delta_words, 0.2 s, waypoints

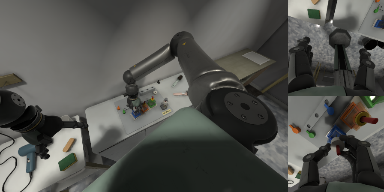R -67 680 387, 1 100 -1, 98 -1 -19, 30, tips 0 -20 144, 23 18 145, 0 27 148, -23 11 143. L -308 420 109, 0 100 0, 78 0 63, 126, tips 0 76 145, 23 -74 147, 0 -74 147, -23 -74 147. Base. Head -39 53. Camera 801, 0 80 60, 100 0 0

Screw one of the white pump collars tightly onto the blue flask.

R away 1 cw 12 close 15t500511497i500494498m500482495r500502501 L right 0 tipaway 0 B500500500
